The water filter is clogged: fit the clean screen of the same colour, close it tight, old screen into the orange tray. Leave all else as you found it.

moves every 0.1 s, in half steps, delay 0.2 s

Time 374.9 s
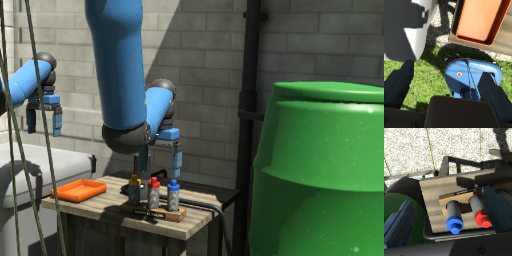C508 R483582563500600500408500539094e470538486 L383567619500600500592500461094e372532544

hold
B502501500
B506502501
B513504503
B519505505
B524507506
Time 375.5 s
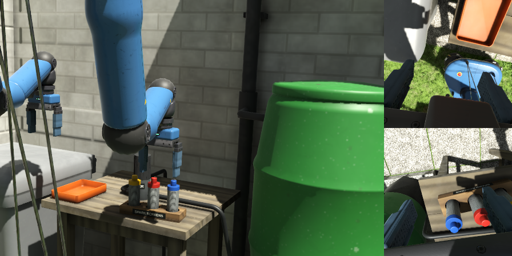C508 R483581565500600500408500539094e470538487 L383567621500600500592500461094e372532545

B528508506
B530510506
B531510507
B531509507
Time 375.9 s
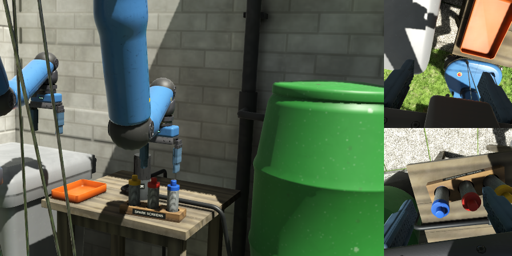C508 R483582578500600500407500537094e470538499 L382567632500600500593500463094e372532555

B529508507
B526508506
B522507505
L500498497 B518505504
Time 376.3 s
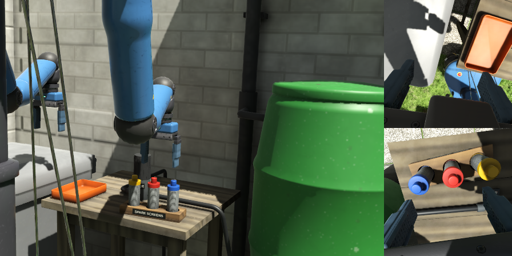C508 R481582592500600500406500535094e471538514 L379567645500600500594500465094e371532568

B512504503
hold
hold
hold
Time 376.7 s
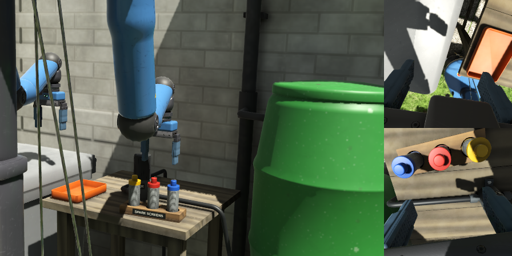C508 R481582603500600500406500534094e471538524 L378567653500600500594500466094e371532576

hold
hold
hold
hold
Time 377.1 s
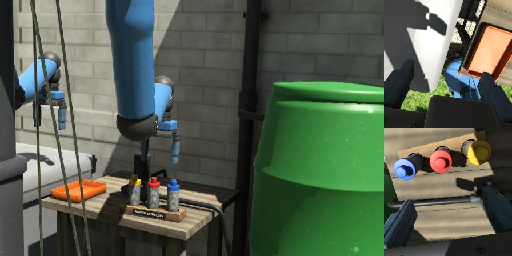C508 R480581601500600500406500534094e471538524 L378567652500600500594500466094e370532576

hold
hold
hold
R490490516500508500486
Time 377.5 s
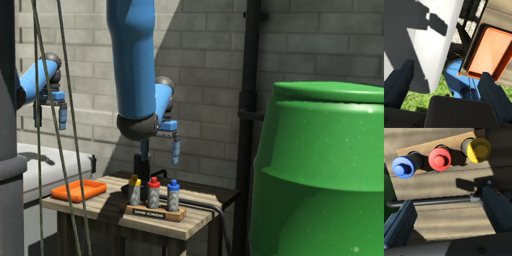C508 R481582602500600500406500534094e471538524 L378567653500600500594500466094e371532576

R481482537500520500500
R469480557500528500500
R462480567500532500500
R462484567500536500500
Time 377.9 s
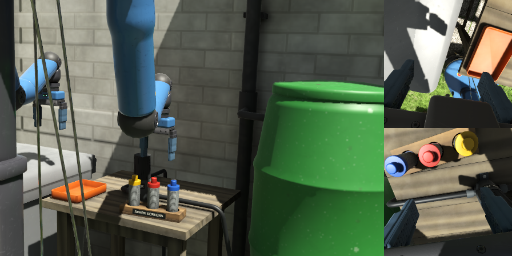C508 R478579607500600500410500544082e471537528 L378567652500600500594500466094e371532576

R464490563500536500500
R465494561501536501500
R465498561501534501500
R472500548501524501500
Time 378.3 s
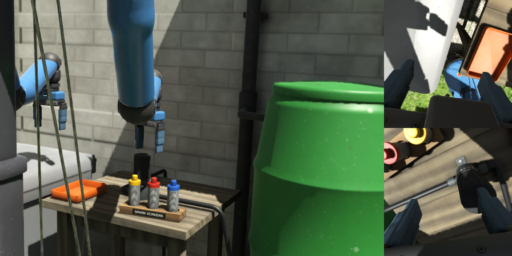C508 R469577622500600499425501566080e469531541 L378567653500600500594500466094e371532576

R482498533501516499500
R492498514
R497498503501502501500
hold
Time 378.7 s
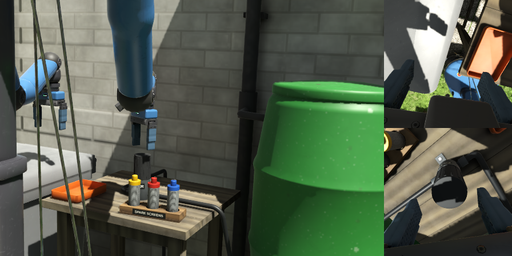C508 R464577631500600500437500578080e466524551 L378567653500600500594500466094e371532576

hold
R501516499500508500500
R500534500500518500500
R500550500500526500500
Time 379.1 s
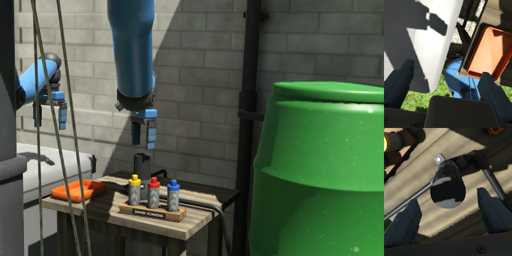C508 R464577631500600500438499579080e466524552 L378567652500600500594500466094e371532576

R500560500500530500500
R500564497500532500500
R500560497501532499500
R500544497501524499500
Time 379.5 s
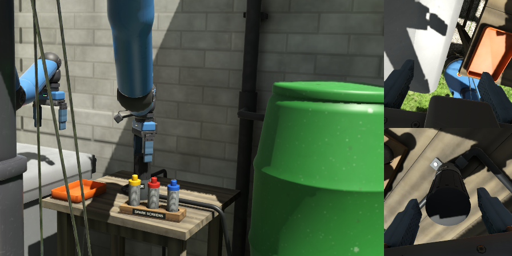C508 R464589631500600500456500590080e466524552 L378567653500600500594500466094e371532576

R500526500500514500500
R500512500500508500500
hold
hold
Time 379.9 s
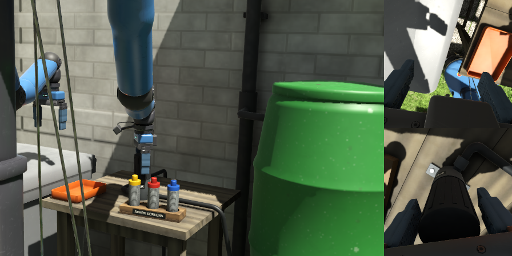C508 R464598631500600500471500596080e466523553 L378567653500600500594500466094e371532576

hold
R500500500500500500460
R500500500500500500460
R500498500500502500460
R500498500500502500460
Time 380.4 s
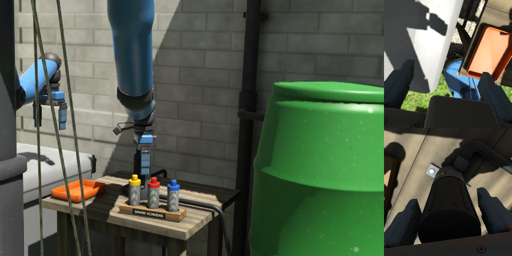C508 R464598631500600500472500596078e466523553 L378567652500600500594500466094e371532576

R500500497500500500460
R500498497500492500490
R501498499500456500490
R501498499500418500490
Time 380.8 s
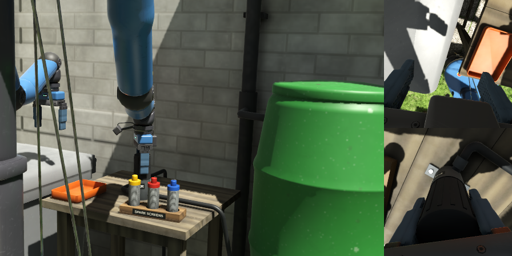C508 R464598631500600500472500596059e466523553 L378567653500600500594500466094e371532576

R501498499500402500500
R501498499500398500500
R501498499500400500500
R501498499500400500500
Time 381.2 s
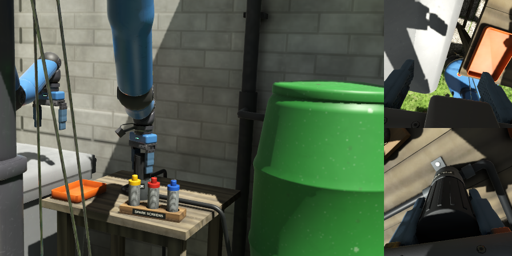C508 R464598631500600500429500570059e466523553 L378567653500600500594500466094e371532576

R501498499500400500500
R501498499500400500500
R500498497500400500500
R500498497500400500500
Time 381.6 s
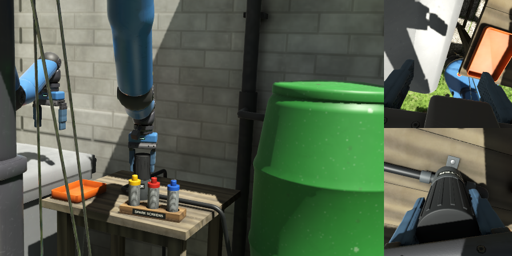C508 R464598631500600500400500491059e466523553 L378567653500600500594500466094e371532576

R500498497500400500500
R501498499500398500500
R501498499500398500500
R501498499500400500500
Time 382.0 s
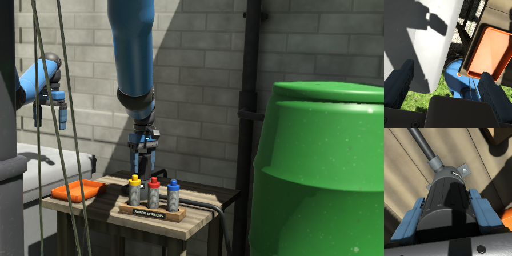C508 R464597631500600500435500424059e466523553 L378567653500600500594500466094e371532576

R500498497500400500500
R500498497500400500500
R500498497500400500500
R500498497501400499500
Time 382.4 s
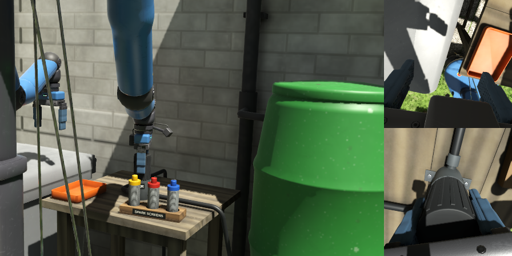C508 R464597631500600500506500400059e466523553 L378567653500600500594500466094e371532576

R500498497501400499500
R500498497500400500500
R500498497501398499500
R500498497501406499500
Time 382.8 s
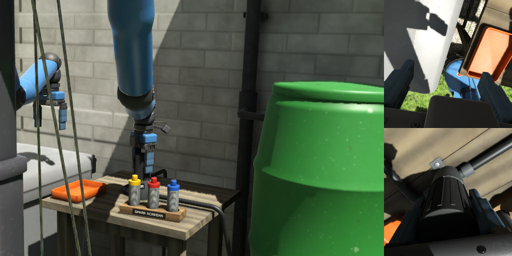C508 R464597631500600500574500432059e466523553 L378567653500600500594500466094e371532576

R500498497500442500500
hold
hold
hold
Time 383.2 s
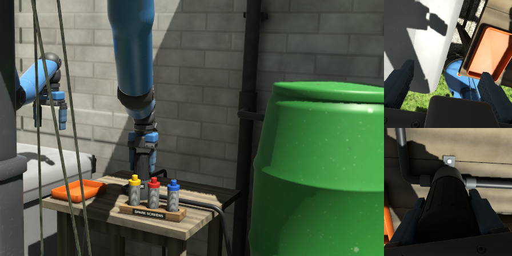C508 R464597631500600500598500480059e466523553 L378567653500600500594500466094e371532576

R500498497500500500500
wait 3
R500498497500502500510
R500498497500502500508
hold
hold
R500498500
R500500500500500500500
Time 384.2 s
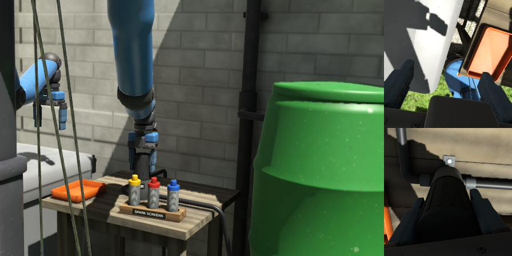C508 R464597631500600500598500481068e466523553 L378567653500600500594500466094e371532576

R499500501500516500500
R500500500500560500500
R500498500501594499500
R500500500500606500500
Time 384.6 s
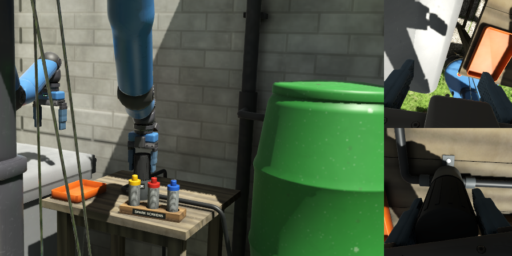C508 R464597631500600500597500476067e466523553 L378567652500600500594500466094e371532576

R500500500500608500500
R500498500500608500500
R500498500500608500500
R500500500500608500500
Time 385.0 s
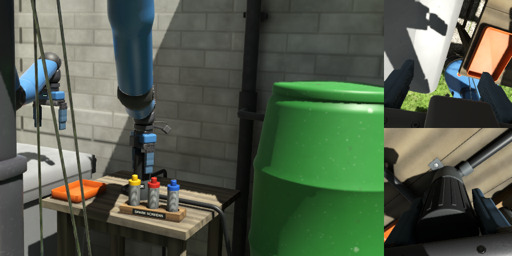C508 R464597631500600500553500415067e466523553 L378567652500600500594500466094e371532576

R500500500500606500500
R500500500500606500500
R500498500500608500500
R500498500500608500500
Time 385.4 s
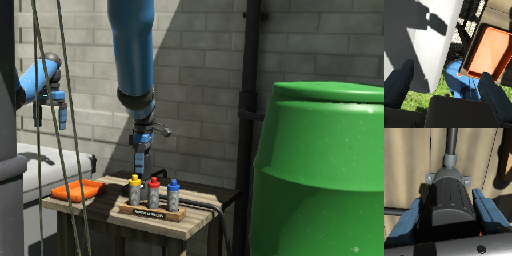C508 R464597631500600500484500401067e466523553 L378567653500600500594500466094e371532576

R500500500500606500500
R499500499500606500500
R499498499500608500500
R500500500500608500500
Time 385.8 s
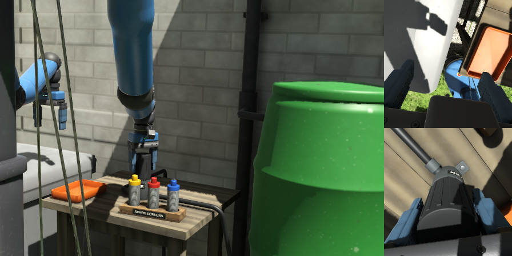C508 R464597631500600500411500454067e466523553 L378567653500600500594500466094e371532576

R500500500500590500460
R501498499500550500460
R501498499500514500460
R500500500
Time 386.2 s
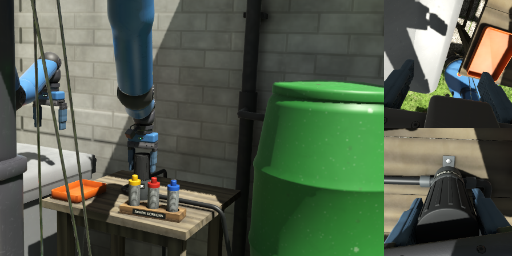C508 R464597631500600500404500529067e466523553 L378567653500600500594500466094e371532576

R500500500500482500460
R500500500500440500490
R500500500500406500490
R500500500500394500490
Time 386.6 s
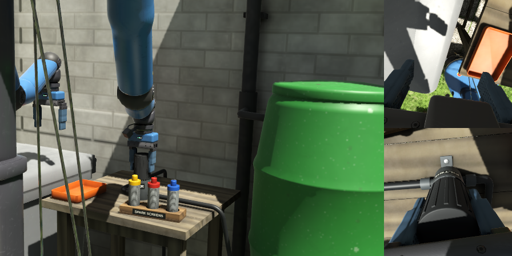C508 R464597631500600500405500530059e466523553 L378567652500600500594500466094e371532576

R500500500500392500500
R500500500500392500500
R500500500500392500500
R500500500500392500500
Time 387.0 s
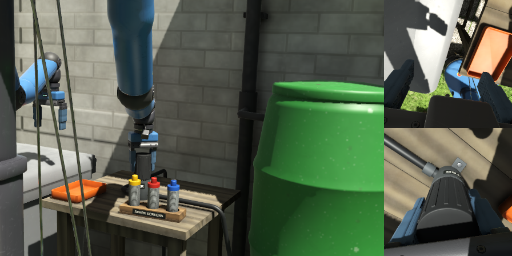C508 R464597631500600500411500455059e466523553 L378567652500600500594500466094e371532576

R500500500500392500500
R500500500500392500500
R500500500500394500500
R500500500500394500500
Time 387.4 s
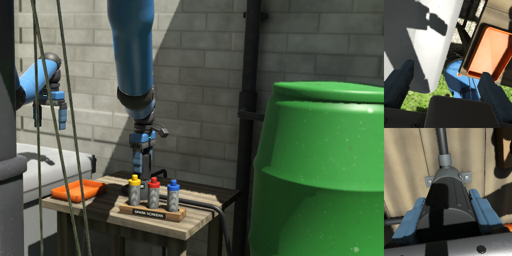C508 R464597631500600500473500404059e466523553 L378567652500600500594500466094e371532576

R500500500500392500500
R500500500500392500500
R500500500500392500500
R500500500500392500500
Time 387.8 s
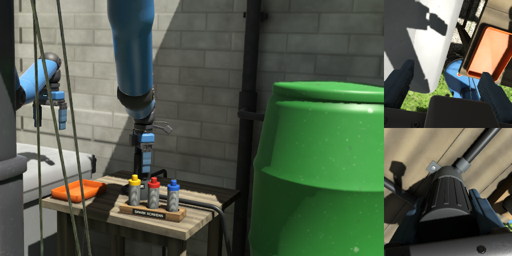C508 R464597631500600500552500414059e466523553 L378567652500600500594500466094e371532576

R500500500500410500500
R500500500500452500500
R500500500500486500500
hold
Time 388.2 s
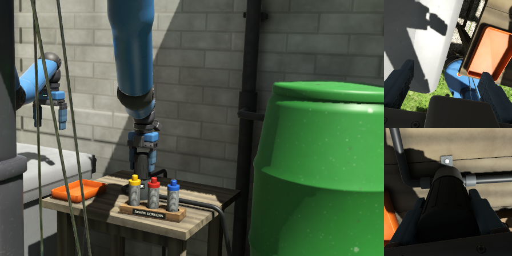C508 R464597631500600500597500475059e466523553 L378567652500600500594500466094e371532576

hold
R500500500500500500510
R500500500500500500509
hold
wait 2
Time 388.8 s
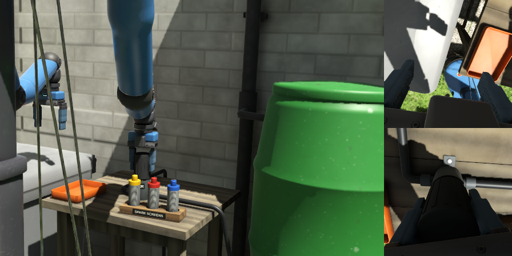C508 R464597631500600500598500481059e466523553 L378567652500600500594500466094e371532576

hold
R501498499500518500500
R501498499500560500500
R500500500500594500500
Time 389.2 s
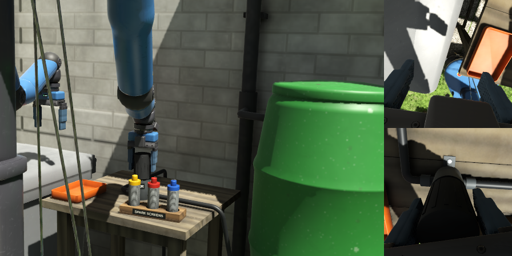C508 R464597632500600500598500479069e466523553 L378567653500600500594500466094e371532576

R499500499500606500500
R499500499500608500500
R500500500500610500500
R500500500500610500500
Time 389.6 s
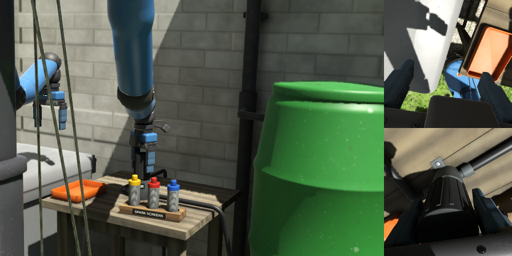C508 R464597631500600500561500421068e466523553 L378567653500600500594500466094e371532576

R500498500500608500500
R500498500500608500500
R501500499500608500500
R500500497500608500500
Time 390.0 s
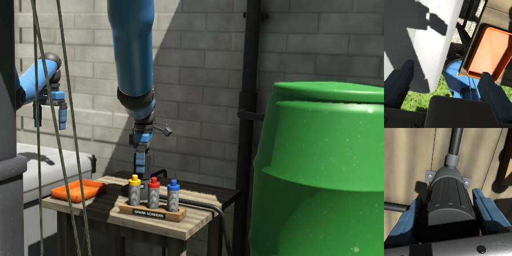C508 R464597631500600500482500402068e466523553 L378567653500600500594500466094e371532576

R499500499500608500500
R500500500500608500500
R500500500500610500500
R500498500500610500500
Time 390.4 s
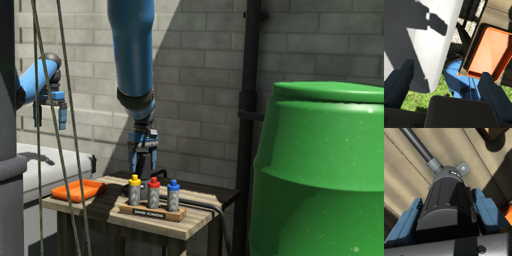C508 R464597631500600500415500447068e466523553 L378567653500600500594500466094e371532576

R500498500501608501500
R500500500501608501500
R501500499499608501500
R500498500500608500500
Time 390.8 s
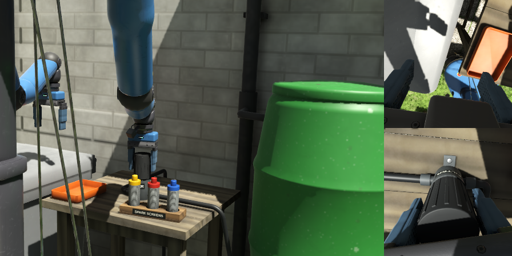C508 R464597631500600501404500528068e466523553 L378567653500600500594500466094e371532576

R500498500500610500500
R499500499500610500500
R500500500500608500500
R500500500500608500500
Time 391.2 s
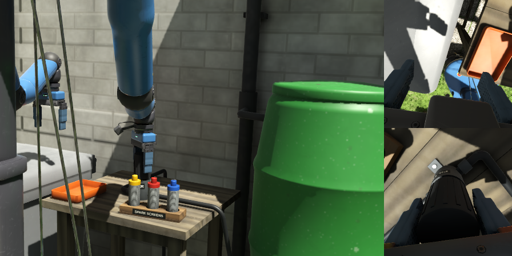C508 R464597631500600500456500590068e466523553 L378567653500600500594500466094e371532576

R500498500500608500500
R500498500500608500500
R500500500501608501500
R500500500500608500500
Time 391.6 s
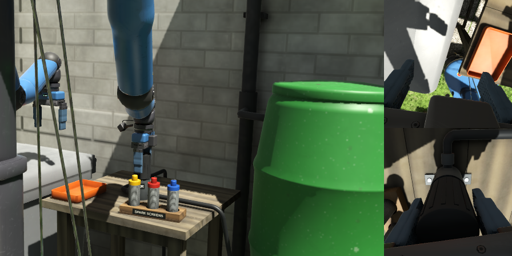C508 R464597631500600500527500596068e466523553 L378567653500600500594500466094e371532576

R499500499500610500500
R499498499501592499500
R500500500500548500500
R500500500
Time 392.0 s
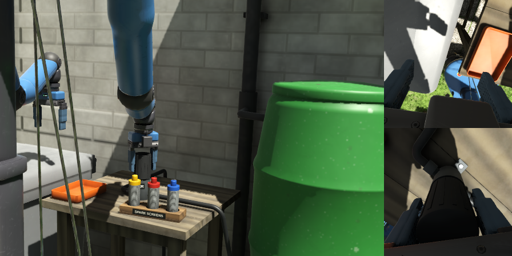C508 R464597631500600500593500536068e466523553 L378567653500600500594500466094e371532576

hold
hold
R501498499500500500460
R501498499500502500460
R500500500500500500460
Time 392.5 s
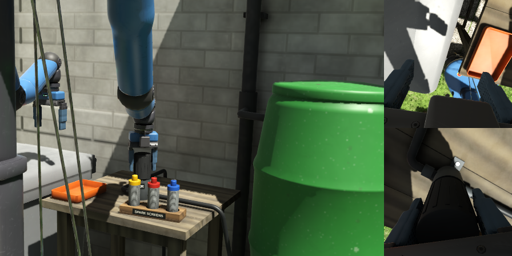C508 R464597631500600500597500524068e466523553 L378567653500600500594500466094e371532576

R499500499500492500500
R500500500501454499460
R500500500500412500490
R501500499500394500490
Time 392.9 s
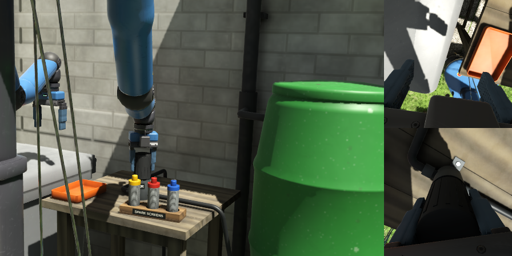C508 R464597631500600500595500531059e466523553 L378567653500600500594500466094e371532576

R501500499501392499490
R500500500500390500500
R500500500501390499500
R500500500501392499500
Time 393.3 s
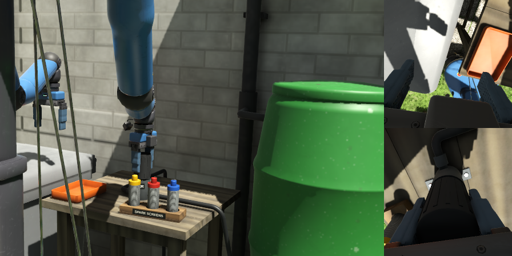C508 R464597631500600500544500590059e466523553 L378567653500600500594500466094e371532576

R500500500501392499500
R500500500501390499500
R500500500500390500500
R500500500500392500500
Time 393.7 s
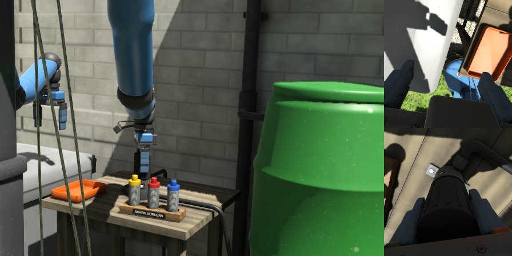C508 R464597631500600500463500593059e466523553 L378567653500600500594500466094e371532576

R500500500500392500500
R500500500500390500500
R500500500500390500500
R500500500500392500500
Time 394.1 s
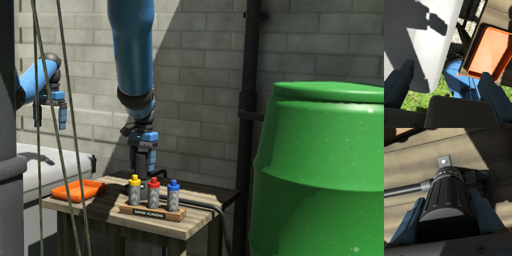C508 R464596631500600500406500535059e466523553 L378567652500600500594500466094e371532576

R500500500500392500500
R500500500500390500500
R500500500500390500500
R500500500500392500500
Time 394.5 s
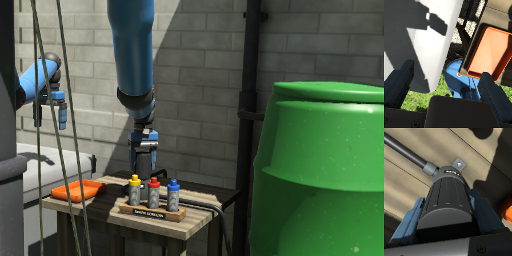C508 R464596631500600500411500454059e466523553 L378567652500600500594500466094e371532576

R500500500500392500500
R501500499500392500500
R501500499500392500500
R500500500500390500500
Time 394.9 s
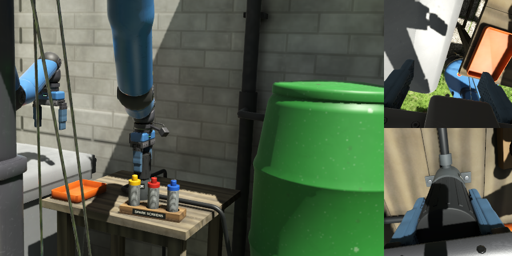C508 R464596631500600500465500407059e466523553 L378567652500600500594500466094e371532576

R500500500500390500500
R500500500500392500500
R501500499500392500500
R501500499500390500500
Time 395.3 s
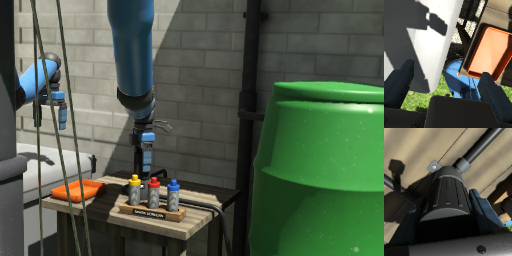C508 R464596631500600500555500416059e466523553 L378567652500600500594500466094e371532576

R501500499500398500500
R501500499500438500500
R500500500500480500500
hold
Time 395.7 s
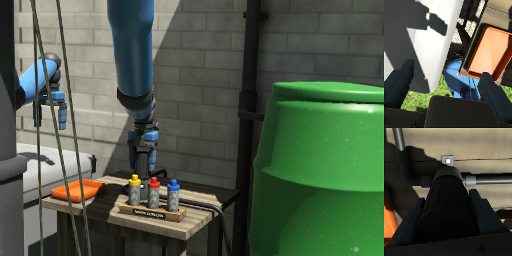C508 R464596631500600500597500477059e466523552 L378567653500600500594500466094e371532576

hold
R501500499500500500510
R501500499500500500508
hold
hold
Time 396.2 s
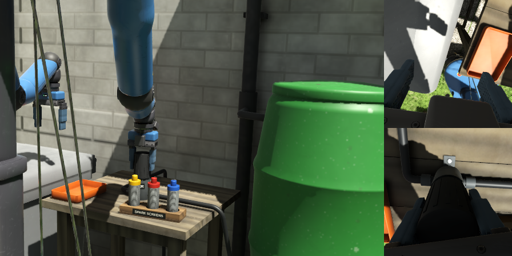C508 R464596631500600500598500481059e466523553 L378567653500600500594500466094e371532576

R500498500500524500500
R500498500500568500500
R499500501500598500500
R499500501500608500500
